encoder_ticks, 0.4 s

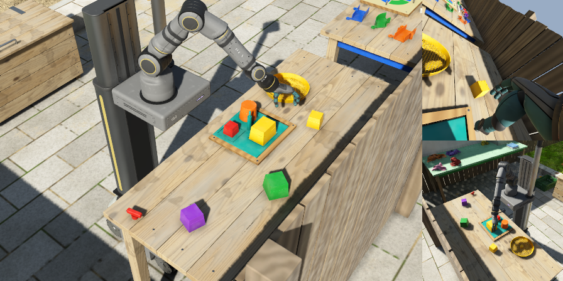R joints -15 31 15 113 -41 -8 26, 473 282 130, 9 11 -99, 73 67 14, 58, tips 13 4 105, 18 75 105, 4 74 105. Torso joints 576. Base. Camera 1181 -1033 1335, -46 56 -69, 78 63 -2
1872,2396,2220,3334,1585,1958,2342,58,13,4,105,18,75,105,4,74,105,576,0,0,2048

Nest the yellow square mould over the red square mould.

1539,2561,1939,3012,1841,2185,2443,58,13,4,105,18,75,105,4,74,105,576,0,0,2048
